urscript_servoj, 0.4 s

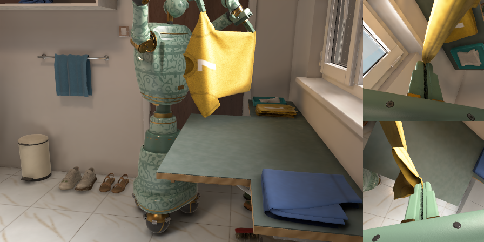R joints 151 35 -94 94 162 -125 33, 415 -158 1400, 40 4 -91, 87 -32 37, 2. L joints 129 22 -93 90 136 -140 10, 533 158 1300, 49 40 -78, -87 32 -38, 2. Torso joints 357. Base. Camera 1458 -1606 1289, -61 75 -26, 78 63 1
servoj([2.6384, 0.6078, -1.6375, 1.6339, 2.8242, -2.1851, 0.5836]) # right
rq_move(250) # right
servoj([2.2595, 0.3800, -1.6266, 1.5656, 2.3756, -2.4483, 0.1762]) # left
rq_move(250) # left
set_torso([0.357])
set_base([0.000, 0.000, 0.0000])

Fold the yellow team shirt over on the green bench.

servoj([2.5647, 0.6619, -1.5475, 1.6430, 2.7880, -2.1958, 0.4024]) # right
rq_move(254) # right
servoj([2.4474, 0.3988, -1.7859, 1.7119, 2.5747, -2.3890, 0.4189]) # left
rq_move(255) # left
